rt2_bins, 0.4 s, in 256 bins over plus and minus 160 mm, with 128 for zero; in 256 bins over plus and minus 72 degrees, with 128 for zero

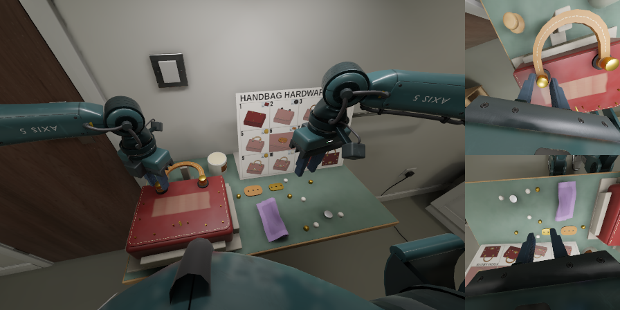R 353 -248 172, -1 0 -100, -18 98 0, 30. L 420 139 116, 0 0 -100, -49 -87 0, 30. Base. Head -10 43. Camera 111 -14 482, 72 -13 -68, -18 -98 0

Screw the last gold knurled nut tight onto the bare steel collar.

0 128 128 128 128 128 128 186 128 128 128 128 128 212 185 128 128 128 128 128
